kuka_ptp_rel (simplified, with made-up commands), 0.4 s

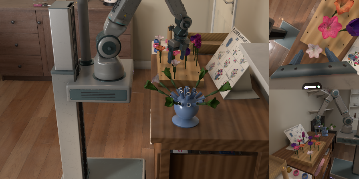R joints -10 24 18 125 6 35 -104, 400 206 163, -11 14 -98, 81 59 0, 77. Torso joints 530. Base. Camera 242 -1600 889, -3 89 -45, 100 4 0

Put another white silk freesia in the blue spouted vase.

PTP_REL {A1 -0.61, A2 3.25, A3 -0.41, A4 0.61, A5 -0.84, A6 -3.81, A7 0.38}
